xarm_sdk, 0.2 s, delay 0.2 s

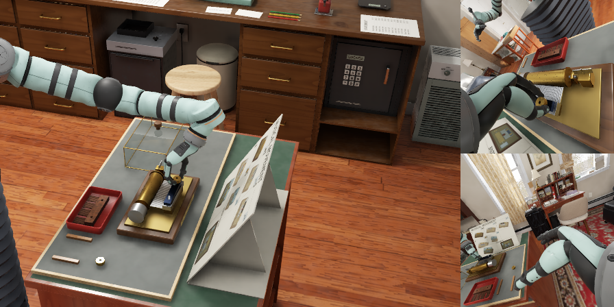R 411 -135 1079, -5 91 -41, 99 0 -10, 81, tips 13 -10 103, 18 89 104, 3 90 105. L 489 464 900, 0 0 -100, 25 97 0, 16, tips 13 -24 104, 18 -53 105, 3 -53 105. Base. Camera 1328 -485 1894, -46 67 -58, 81 59 4
right.set_servo_cartesian([411.2, -135.3, 1079.2, -166.2, -64.8, 77.7])
right.set_gripper_position(850)
right.move_thumb(12.6, -10.3, 103.3)
right.move_index(17.8, 89.0, 104.3)
right.move_middle(3.4, 89.6, 105.3)
left.set_servo_cartesian([488.7, 464.4, 899.7, -180.0, 0.2, 165.2])
left.set_gripper_position(165)
left.move_thumb(13.5, -24.3, 104.1)
left.move_index(18.0, -52.6, 105.4)
left.move_middle(3.1, -52.6, 104.7)
base.move(0.0, 0.0, 0.0)

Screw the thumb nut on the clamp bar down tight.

right.set_servo_cartesian([412.0, -136.1, 1078.8, -166.2, -64.9, 77.8])
left.set_servo_cartesian([489.7, 463.4, 901.3, -180.2, 0.1, 183.9])
left.set_gripper_position(200)
left.move_thumb(13.4, -23.1, 104.2)
left.move_index(18.2, -55.3, 105.8)
left.move_middle(3.1, -54.7, 105.2)
